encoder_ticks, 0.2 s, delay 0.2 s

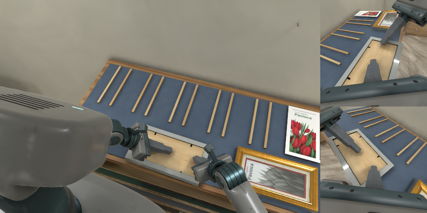R joints 8 36 -36 123 -149 63 5, 508 -123 45, 49 45 -75, 69 -73 1, 0. L joints 15 26 -44 114 -141 58 -12, 510 -9 43, 36 -65 -67, -88 -48 -1, 0. Torso joints 774. Base. Camera -16 -173 1004, 59 22 -78, 34 -94 -1
2142,2455,1638,3453,351,2770,2104,0,2222,2343,1548,3349,447,2711,1911,0,774,0,0,2048

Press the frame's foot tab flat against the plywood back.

2140,2440,1630,3528,324,2859,2150,0,2223,2342,1546,3345,443,2719,1913,0,773,0,0,2048
